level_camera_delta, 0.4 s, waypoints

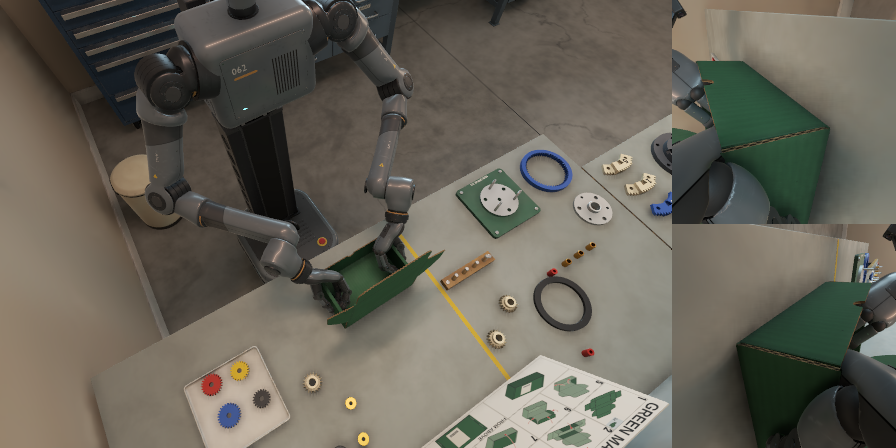R 13 1001 287, 33 62 -71, 82 19 54, 8, tips 16 34 123, 25 58 123, 6 59 123, -13 57 120. L 193 1008 407, 49 65 -58, 84 -17 52, 12, tips 13 -30 124, 24 -58 123, 6 -59 123, -14 -58 121. Base. Camera 1892, 1 88 47, 100 -2 0

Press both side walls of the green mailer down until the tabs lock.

R503504495501500501492t503511497i500497499m500498500r500500500 L503504494500500500488t504485497i500501500m500501500r500500500 B500500499
